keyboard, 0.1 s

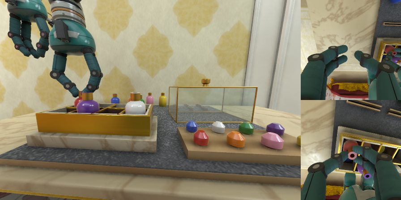R -172 11 250, 6 100 1, 98 -6 18, 7, tips 0 -13 145, 12 11 146, -12 11 146. L -341 -102 315, 1 100 0, 100 -1 -10, 13, tips 0 16 146, 12 -14 147, -12 -14 147. Base. Head 5 8. Camera 918, 0 14 99, 100 0 0

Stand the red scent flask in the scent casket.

R> z4 thumb 0 -1 0 index 0 1 0 middle 0 1 0
